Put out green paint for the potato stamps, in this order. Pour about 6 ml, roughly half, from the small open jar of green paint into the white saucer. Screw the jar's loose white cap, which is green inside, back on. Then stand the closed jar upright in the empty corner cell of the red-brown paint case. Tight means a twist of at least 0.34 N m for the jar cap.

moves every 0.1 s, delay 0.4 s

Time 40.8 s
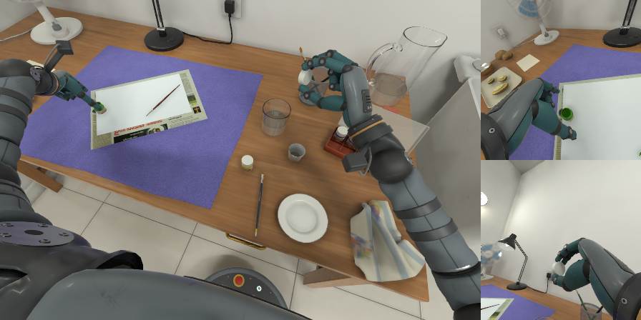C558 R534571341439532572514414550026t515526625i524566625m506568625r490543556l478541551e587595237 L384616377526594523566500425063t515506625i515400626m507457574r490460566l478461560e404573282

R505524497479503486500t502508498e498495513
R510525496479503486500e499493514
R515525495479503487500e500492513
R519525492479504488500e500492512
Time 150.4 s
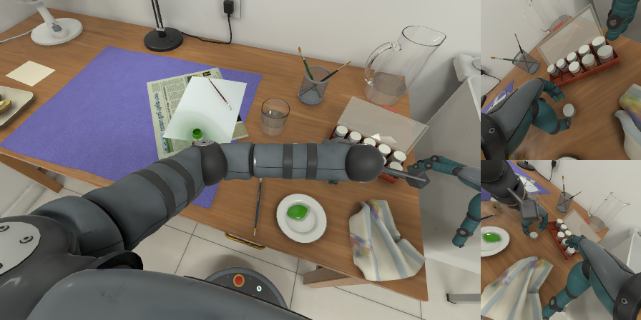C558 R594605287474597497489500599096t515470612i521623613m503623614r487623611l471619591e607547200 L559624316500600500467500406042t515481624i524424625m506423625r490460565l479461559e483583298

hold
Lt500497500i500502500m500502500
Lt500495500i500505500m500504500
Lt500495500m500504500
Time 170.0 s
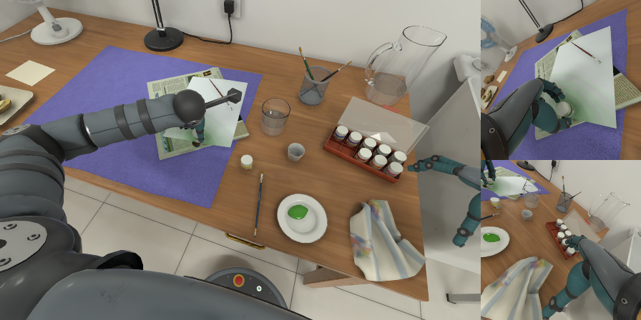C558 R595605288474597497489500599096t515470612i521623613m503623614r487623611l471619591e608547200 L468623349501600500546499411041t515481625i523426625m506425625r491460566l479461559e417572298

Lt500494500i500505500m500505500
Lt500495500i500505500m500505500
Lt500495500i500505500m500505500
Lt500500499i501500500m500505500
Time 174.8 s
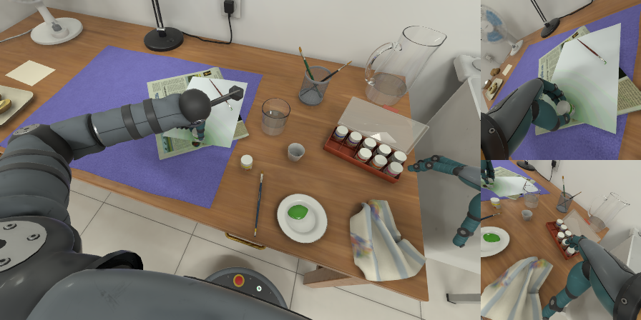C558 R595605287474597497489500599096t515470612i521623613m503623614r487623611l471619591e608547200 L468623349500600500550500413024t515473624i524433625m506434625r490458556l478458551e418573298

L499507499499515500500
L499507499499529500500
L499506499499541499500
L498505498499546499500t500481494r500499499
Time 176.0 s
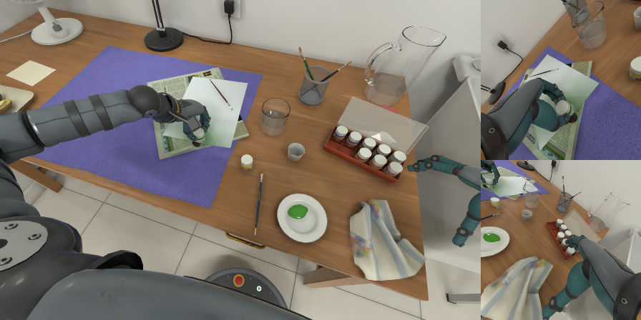C558 R595605288474597497489500599096t515470612i521623613m503623614r487623611l471619591e608548201 L468624349500600499443499418024t515473624i524433625m506435624r490457556l478458551e403562289

L498505498503553499500
L498505498501549500500
L498504499500548500500
L498504498500548500500
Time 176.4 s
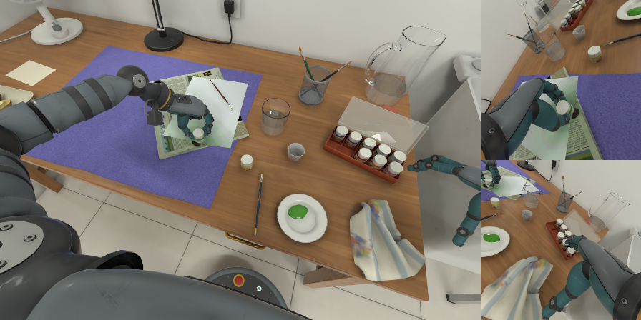C558 R595605288474597497489500599096t515470612i521623613m503623614r487623611l471619591e608548200 L468624349500600497404499471024t516473624i524433625m506435624r490457556l478458551e408564293

L498504498500548501500
L498504498500543501500
L498503498500526501500
hold
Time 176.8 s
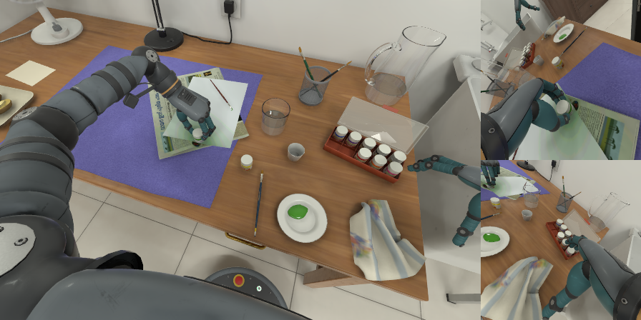C558 R595605288474597497489500599096t515470612i521623613m503623614r487623611l471619591e608548200 L468624349501600500411501546024t516472624i524432625m507434625r490457556l478458551e424568305

hold
hold
hold
hold
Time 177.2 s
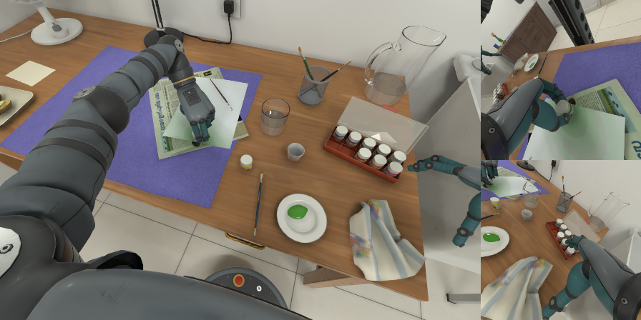C558 R595605288474597497489500599096t515470612i521623613m503623614r487623611l471619591e608547200 L468624349501600500451501587024t516472624i524432625m507434625r490457556l478458551e442565312

hold
hold
Lt500482495i498511498m499508497
hold
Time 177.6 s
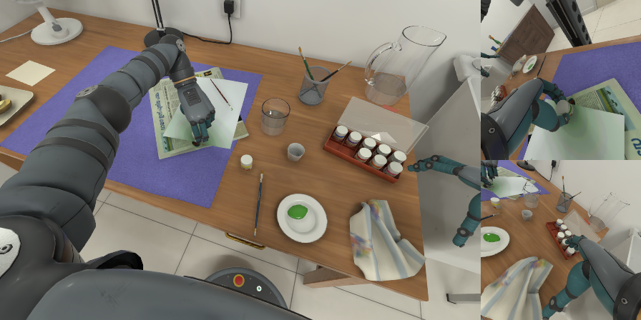C558 R595605288474597497489500599096t515470612i521623613m503623614r487623611l471619591e608547200 L468624349501600500451501587024t515472624i524432625m507434625r490457556l478458551e442565312

hold
hold
hold
hold
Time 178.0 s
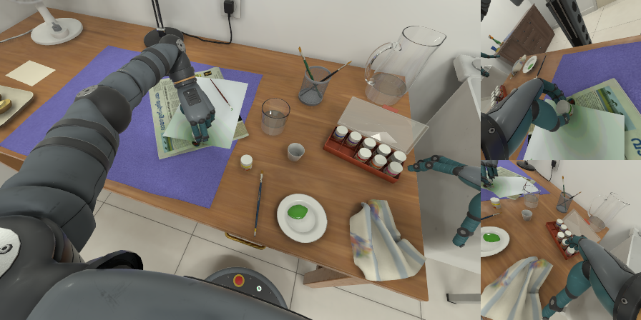C558 R595605288474597497489500599096t515470612i521623613m503623614r487623611l471619591e608547200 L468624349501600500451500587024t515472624i524432625m506434625r490457556l478458551e442565312

hold
hold
hold
hold
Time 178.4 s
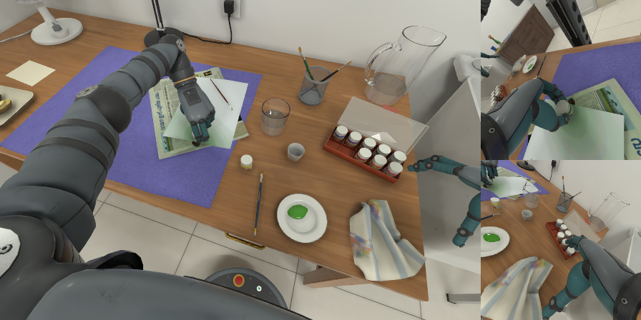C558 R595605288474597497489500599096t515470612i521623613m503623614r487623611l471619591e608547200 L468624349501600500451500587024t515472624i523432626m506434625r490457556l478458551e442565312

hold
hold
hold
hold
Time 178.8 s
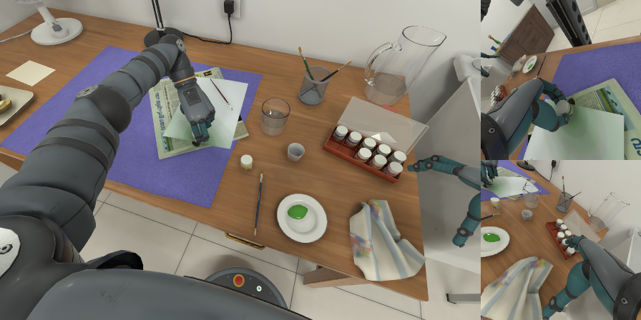C558 R595605288474597497489500599096t515470612i521623613m503623614r487623611l471619591e608547200 L468624349501600500451500587024t515472624i523432626m506434625r490457556l478458551e442565312

hold
hold
hold
hold
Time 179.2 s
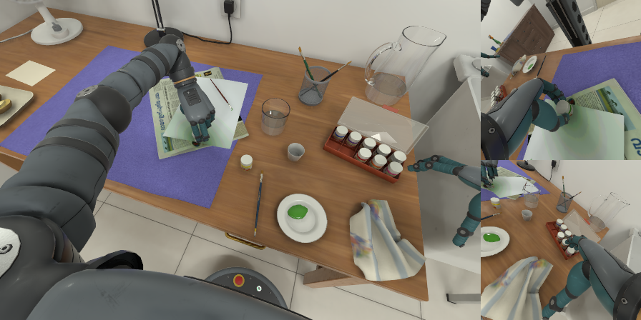C558 R595605288474597497489500599096t515470612i521623613m503623614r487623611l471619591e608547200 L468624349501600500451500587024t515472624i523432626m506434625r490457556l478458551e442565312

hold
hold
hold
hold
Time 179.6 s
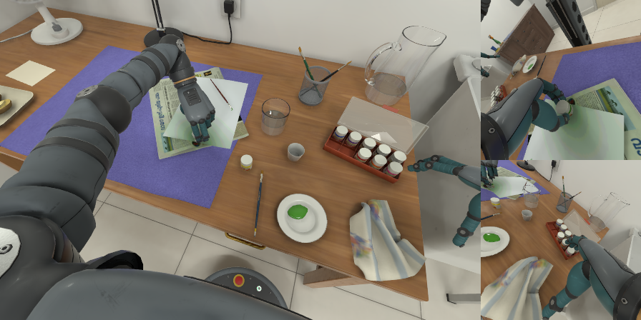C558 R595605288474597497489500599096t515470612i521623613m503623614r487623611l471619591e608547200 L468624349501600500451500587024t515472624i523432626m506434625r490457556l478458551e442565312

hold
hold
hold
hold
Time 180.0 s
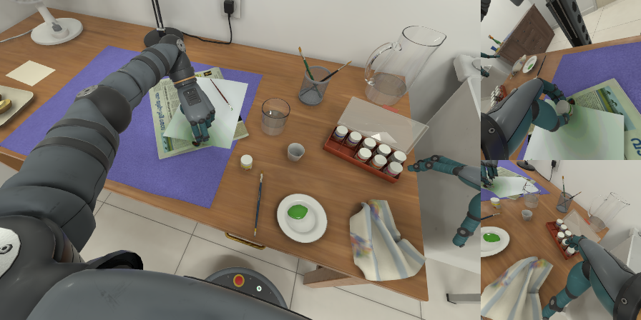C558 R595605288474597497489500599096t515470612i521623613m503623614r487623611l471619591e608547200 L468624349501600500451500587024t515472624i523432626m506434625r490457556l478458551e442565312

hold
hold
L498504499500520500500
L498504499500539500500
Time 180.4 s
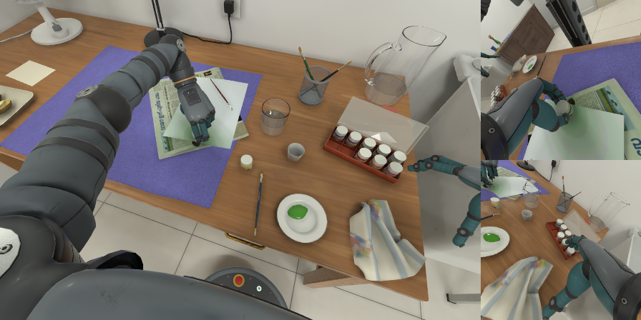C558 R595605288474597497489500599096t515470612i521623613m503623614r487623611l471619591e608547200 L468624349501600500451500587024t515472624i523432626m506434625r490457556l478458551e442565312

L499503498500545501500
L499503498500543500500
L498503498500527500500
hold
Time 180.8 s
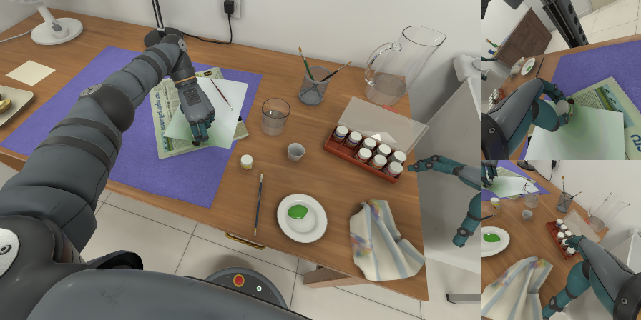C558 R595604288474597497489500599096t515470612i521623613m503623614r487623611l471619591e608547200 L468624349501600500462501593024t515472624i523432625m506434624r490457556l478458551e447564313

Lt501483495i499512496
hold
hold
hold
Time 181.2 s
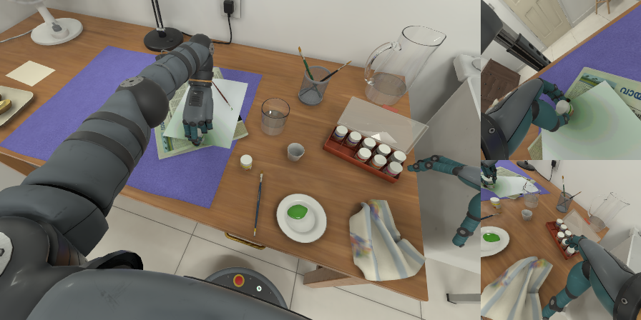C558 R594605288474597497489500599096t515470612i521623613m503623614r487623611l471619591e608547200 L468624349501600499518501598024t515472624i523432626m506434625r490457556l478458551e458563314

hold
hold
hold
hold
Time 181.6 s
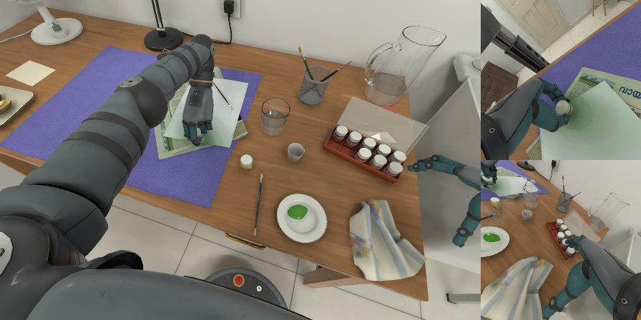C558 R595605288474597497489500599096t515470612i521623613m503623614r487623611l471619591e608547200 L468625349500600499519501598024t514473624i524433625m506434624r490457556l478458551e458563314

Lt502481495m501507498
hold
hold
hold
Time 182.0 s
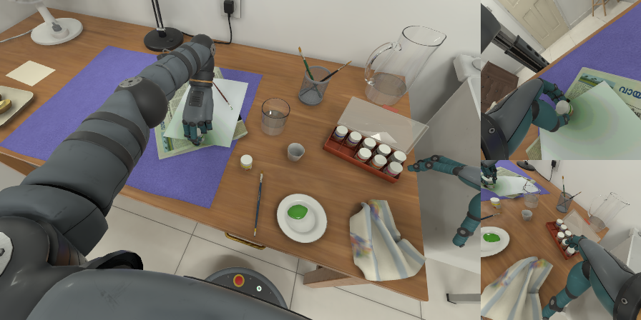C558 R595605288474597497489500599096t515470612i521623613m503623614r487623611l471619591e608547200 L468625349500600499519501598024t514473624i524433625m506434624r490457556l478458551e458563314

hold
hold
hold
hold
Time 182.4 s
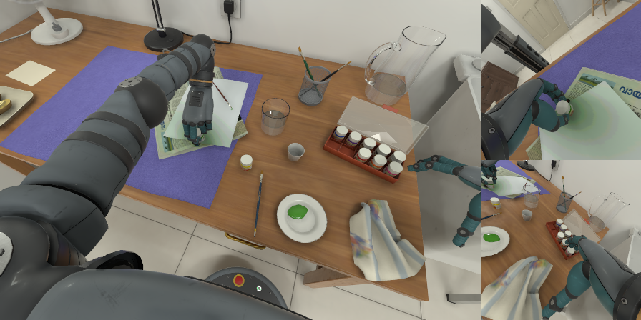C558 R595605288474597497489500599096t515470612i521623613m503623614r487623611l471619591e608547200 L468625349500600499519501598024t514473624i524433625m507434624r490457556l478458551e458563314

hold
hold
Lt503481495m499507499
hold
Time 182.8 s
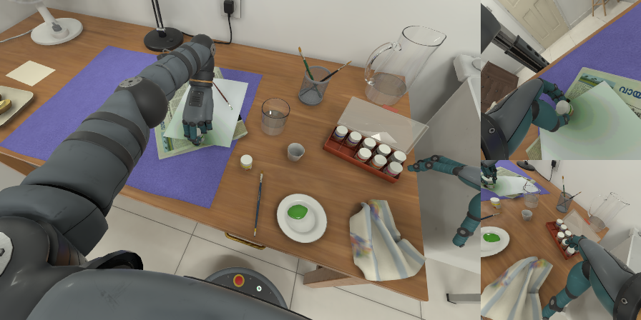C558 R595605288474597497489500599096t515470612i521623613m503623614r487623611l471619591e608547200 L468625349500600499519501598024t514473624i524433625m507434624r490457556l478458551e458563314

hold
hold
hold
hold
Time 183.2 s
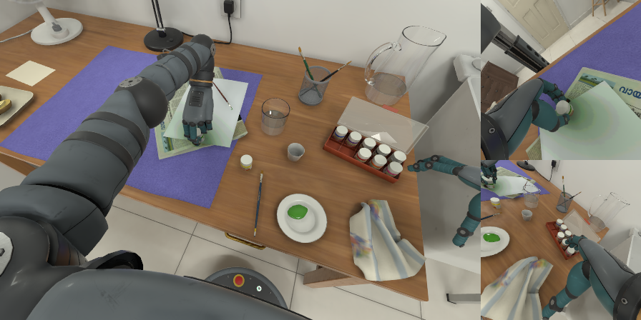C558 R595605288474597497489500599096t515470612i521623613m503623614r487623611l471619591e608547200 L468625349500600499519501598024t515473624i524433625m507434624r490457556l478458551e458563314

hold
hold
hold
hold
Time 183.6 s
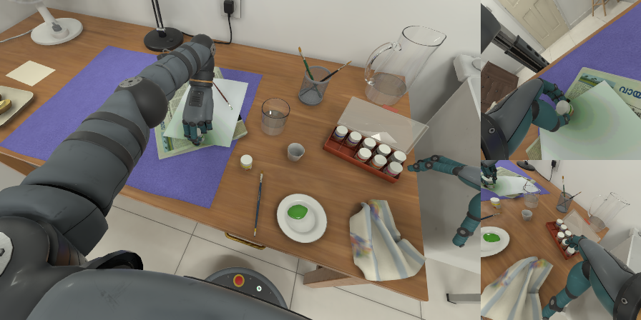C558 R594605288474597497489500599096t515470612i521623613m503623614r487623611l471619591e608547200 L468624349500600499519501598024t515473624i524433625m506435625r490457556l478458551e458563314

hold
hold
hold
hold
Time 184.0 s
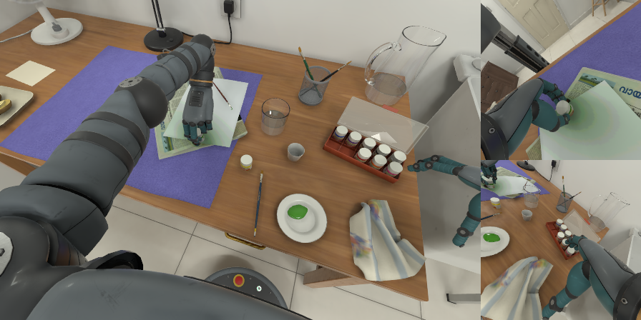C558 R595605288474597497489500599096t515470612i521623613m503623614r487623611l471619591e608547200 L468624349500600499519501598024t515473624i524433625m506435625r490457556l478458551e458563314

hold
hold
hold
hold
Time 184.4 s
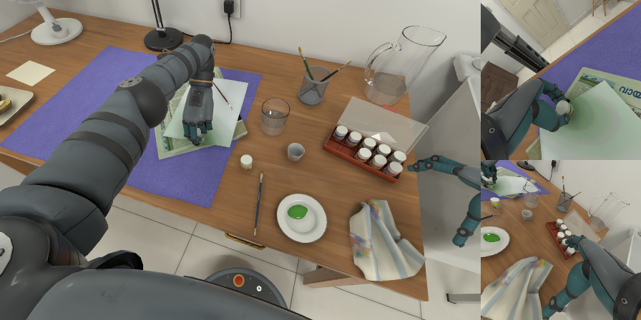C558 R595605288474597497489500599096t515470612i521623613m503623614r487623611l471619591e608547200 L468624349500600499519501598024t515473624i524433625m506435625r490457556l478458551e458563314

hold
hold
hold
hold
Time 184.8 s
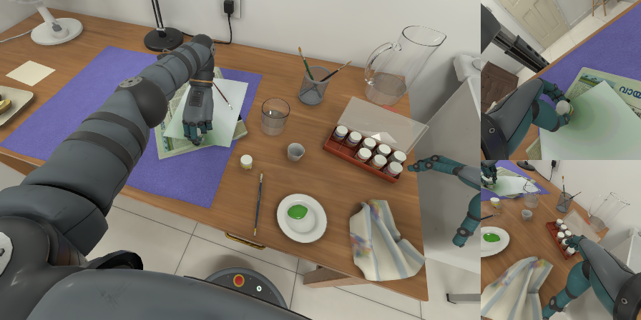C558 R595605288474597497489500599096t515470612i521623613m503623614r487623611l471619591e608547200 L468624349500600499519501598024t515473624i524433625m506435625r490457556l478458551e458563314

hold
hold
hold
hold
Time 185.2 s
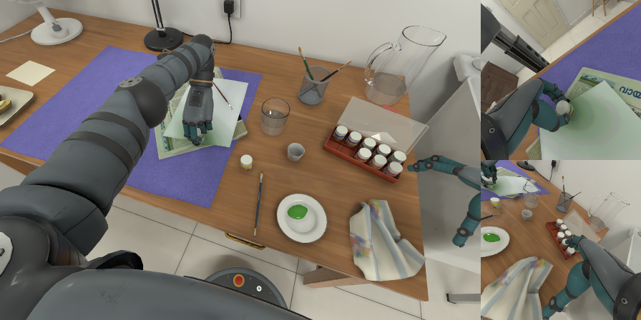C558 R595605288474597497489500599096t515470612i521623613m503623614r487623611l471619591e608547200 L468624349500600499519501598024t515473624i524433625m506435625r490457556l478458551e458563314

hold
hold
hold
hold
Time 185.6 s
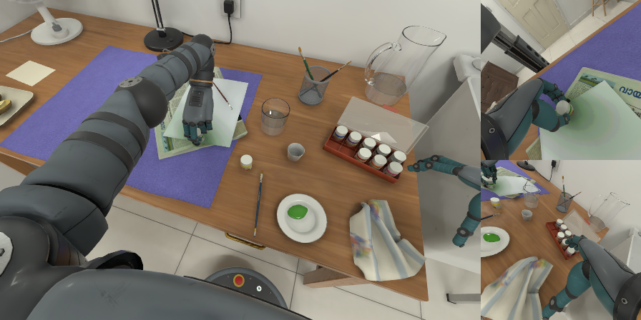C558 R595605288474597497489500599096t515470612i521623613m503623614r487623611l471619591e608547200 L468624349500600499519501598024t515473624i524433625m506435625r490457556l478458551e458563314

hold
hold
hold
hold
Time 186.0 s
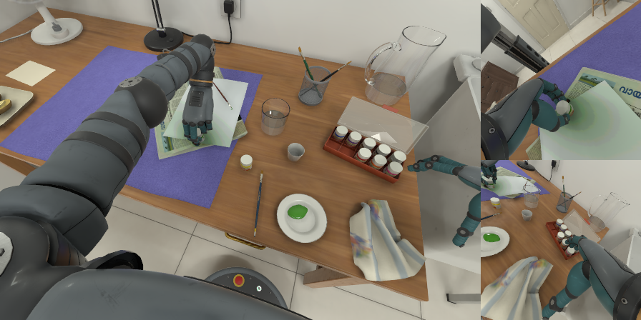C558 R595605288474597497489500599096t515470612i521623613m503623614r487623611l471619591e608547200 L468624349500600499519501598024t515473624i524433625m506435625r490457556l478458551e458563314

hold
hold
hold
hold
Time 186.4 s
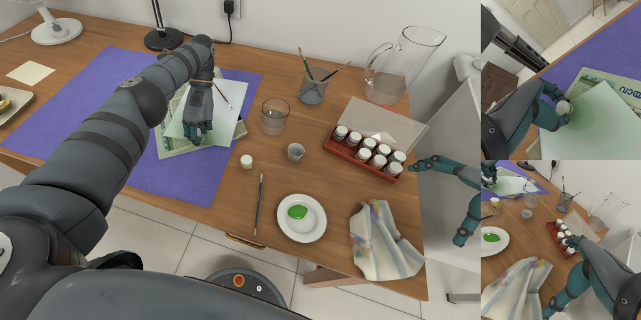C558 R595605288474597497489500599096t515470612i521623613m503623614r487623611l471619591e608547200 L468624349500600499519501598024t515473624i524433625m506435625r490457556l478458551e458563314

hold
hold
hold
hold
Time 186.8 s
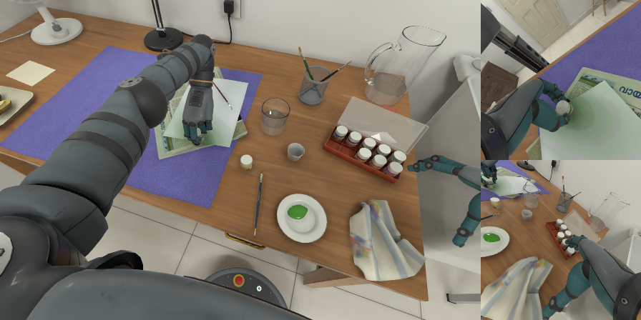C558 R595605288474597497489500599096t515470612i521623613m503623614r487623611l471619591e608547200 L468624349500600499519501598024t515473624i524433625m506435625r490457556l478458551e458563314

hold
hold
hold
hold
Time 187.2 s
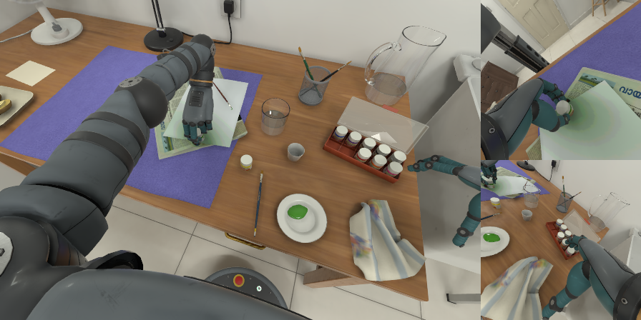C558 R595605288474597497489500599096t515470612i521623613m503623614r487623611l471619591e608547200 L468624349500600499519501598024t515473624i524433625m506435625r490457556l478458551e458563314

hold
hold
hold
hold
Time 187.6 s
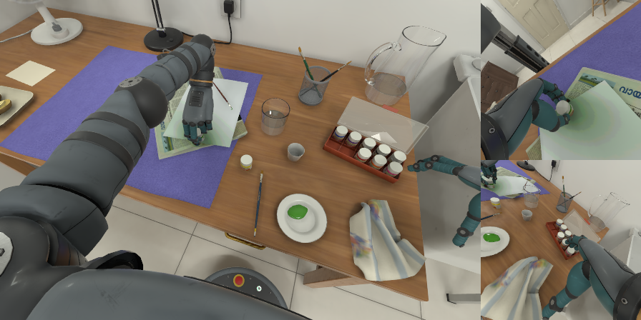C558 R595605288474597497489500599096t515470612i521623613m503623614r487623611l471619591e608547200 L468624349500600499519501598024t515473624i524433625m506435625r490457556l478458551e458563314

hold
hold
hold
hold
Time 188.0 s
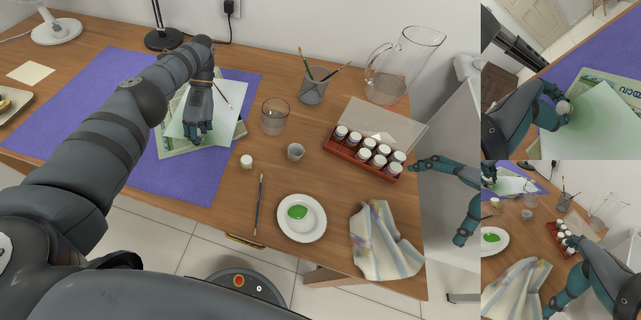C558 R595605288474597497489500599096t515470612i521623613m503623614r487623611l471619591e608547200 L468624349500600499519501598024t515473624i524433625m506435625r490457556l478458551e458563314

hold
hold
hold
hold
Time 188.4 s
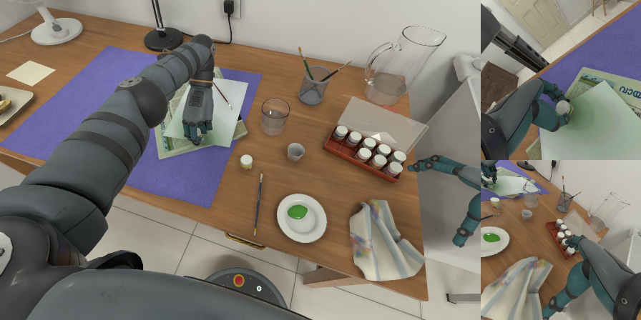C558 R595605288474597497489500599096t515470612i521623613m503623614r487623611l471619591e608547200 L468624349500600499519501598024t515473624i524433625m506435625r490457556l478458551e458563314

hold
hold
hold
hold
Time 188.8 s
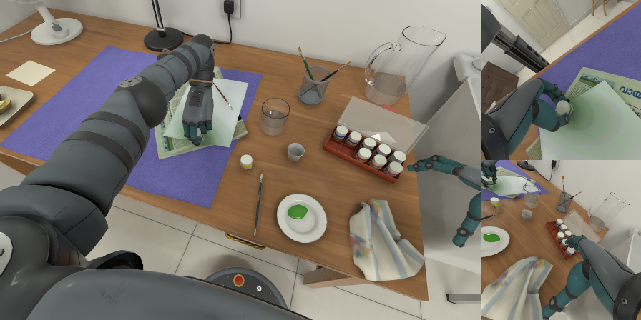C558 R595605288474597497489500599096t515470612i521623613m503623614r487623611l471619591e608547200 L468624349500600499519501598024t515473624i524433625m506435625r490457556l478458551e458563314

hold
Li498511497m501507497
hold
hold
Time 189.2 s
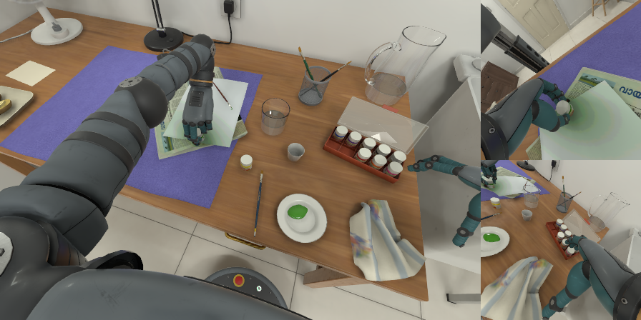C558 R595605288474597497489500599096t515470612i521623613m503623614r487623611l471619591e608547200 L468624349500600499519501598024t515473624i524433625m506435625r490457556l478458551e458563314

L499500498
hold
hold
hold
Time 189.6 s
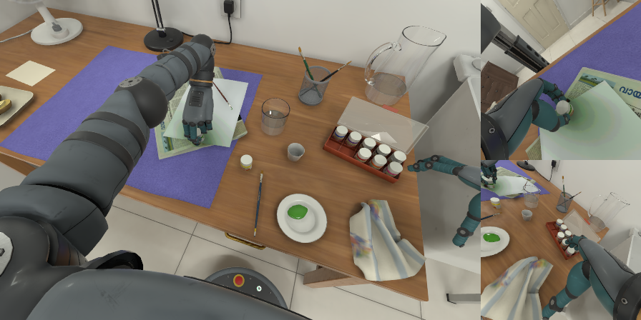C558 R595605288474597497489500599096t515470612i521623613m503623614r487623611l471619591e608547200 L468624349500600499519501598024t515473624i523433625m507435624r490457556l478458551e458563314

hold
L499500498
hold
hold
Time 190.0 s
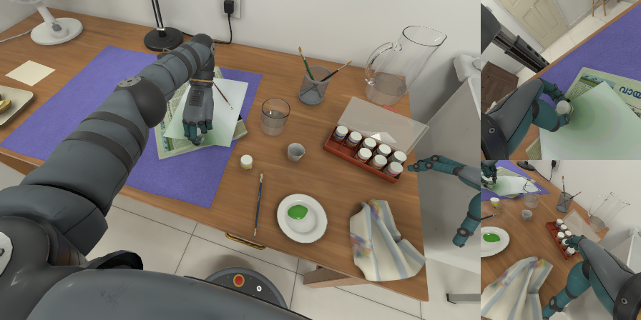C558 R595605287474597497489500599096t515470612i521623613m503623614r487623611l471619591e608547200 L468624349500600499519501598025t516474624i523433625m507435624r490457556l478458551e458563314

hold
L499499498
hold
hold
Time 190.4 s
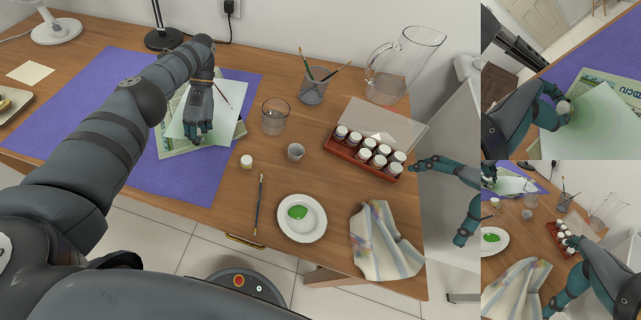C558 R595605287474597497489500599096t515470612i521623613m503623614r487623611l471619591e608547200 L468624349500600499519501598025t516474624i523433625m507435624r490457556l478458551e458563314

hold
Lt501486497i499508498m500504499
Lt500496500i500502500m500501500
Lt500501500i500499500m500499500
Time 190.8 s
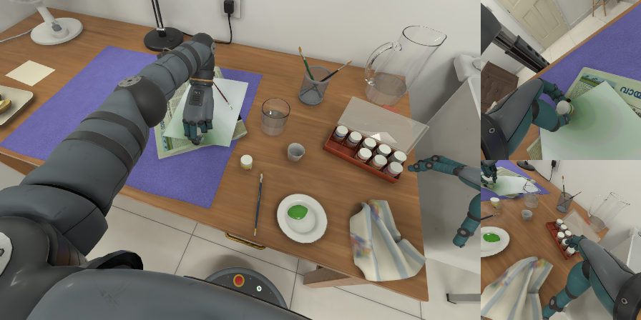C558 R595605287474597497489500599096t515470612i521623613m503623614r487623611l471619591e608547200 L468624349500600499519501598025t516474624i523433625m507435624r490457556l478458551e458563314

Lt500501500i500499500m500499500
Lt500502500i500498500m500498500
Lt500502500i500498500m500498500
Lt500506500i500494500m500493500r500501502l500501501
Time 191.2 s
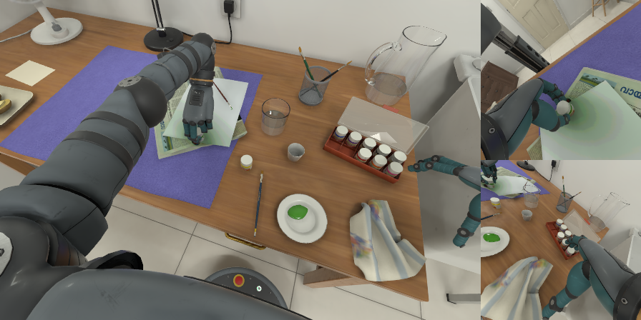C558 R595605287474597497489500599096t515470612i521623613m503623614r487623611l471619591e608547200 L468624349500600499519501598026t515474625i524433625m507434625r490457556l478458551e458563314

Lr500502504l501502503
Lr500501503l501503504
Lm499498500r500501506l500501505
Ll500500504
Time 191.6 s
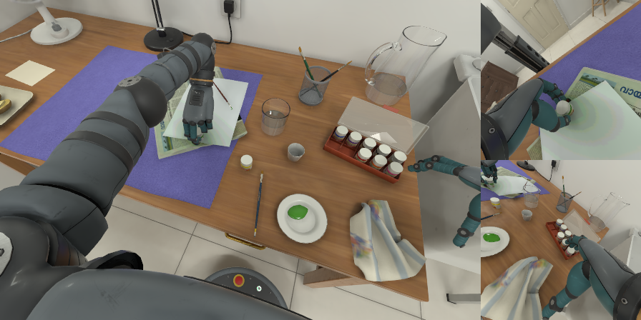C558 R595605287474597497489500599096t515470612i521623613m503623614r487623611l471619591e608547199 L468624349500600499519501598030t515476625i524430625m507432625r490457556l478458551e458563314

Ll501501502
L498500497500498500500r500500502l500500502
L498502497500492500500r500500502l500500502
L498502497500486500500
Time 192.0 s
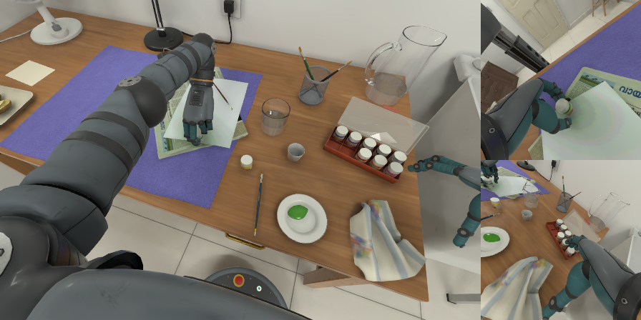C558 R595605287474597497489500599096t515470612i521623613m503623614r487623611l471619591e608547199 L468624349500600499519501598041t515482625i524425625m507426625r490459560l479461555e458563313

L499500497500482500500r500500501
L499498497500481500500
L498498497500482500500
L498498497501479500500
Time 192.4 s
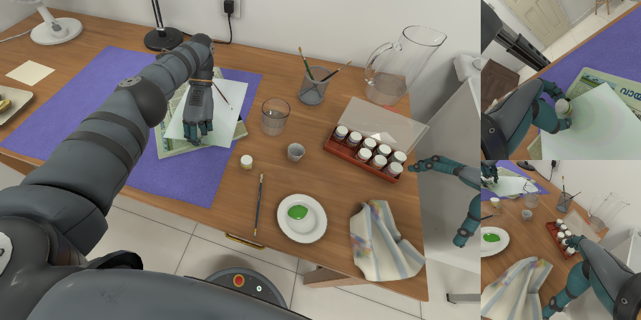C558 R595605287474597497489500599096t515470612i521623613m503623614r487623611l471619591e608547199 L468624349500600499513501599042t515482625i524425625m506425625r490459565l478461559e459563313

L499499497501466500500
L498500498500453500500e449509488
L498500498500447499500
L499499498500446499500
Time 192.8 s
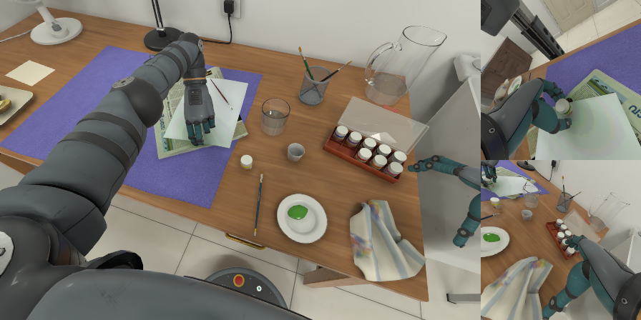C558 R595605287474597497489500599096t515470612i521623613m503623614r487623611l471619591e608547199 L468624349500600499486501599042t515482625i524425625m506425625r490459566l478461559e455563313

L499499499500446499500e447504472
L500499499500447500500
L500500499500449500500
L500500499500452499500
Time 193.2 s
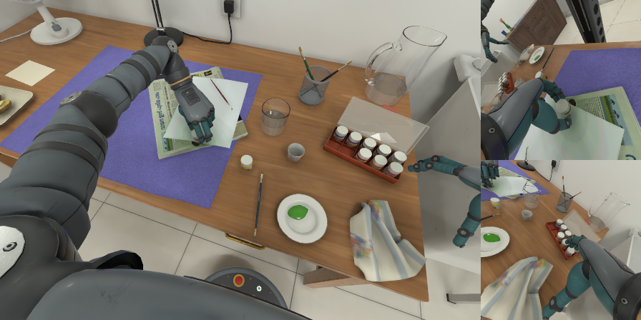C558 R595605287474597497489500599096t515470612i521623613m503623614r487623611l471619591e608547199 L468624349500600500429500570042t515482625i524425625m506425625r490459566l478461559e433567308

L500500499500458499500
L500500499500464500500
L500500499500467500500
L500500499500467500500
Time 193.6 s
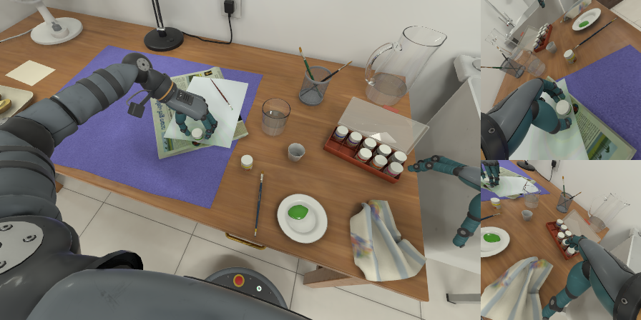C558 R595605287474597497489500599096t515470612i521623613m503623614r487623611l471619591e608547200 L468624349499600499400499497042t515482625i524425625m506425625r490459566l478461559e412567295

L500500498500467500500e497505494
L500500498500467499500e501514495
L500500500500463500500e507522498
L500500501500456500500
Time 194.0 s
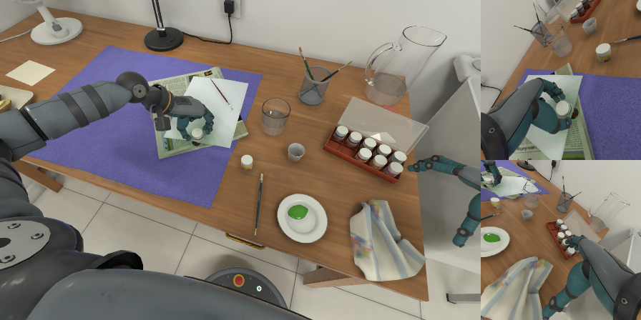C558 R595605288474597497489500599096t515470612i521623613m503623614r487623611l471619591e608547200 L468624349499600499418499443042t515482625i524425625m506425625r490459566l478461559e404563288

L499499500500450500500
L499499500500447501500
L499499500500453501500
L500500499500473501500
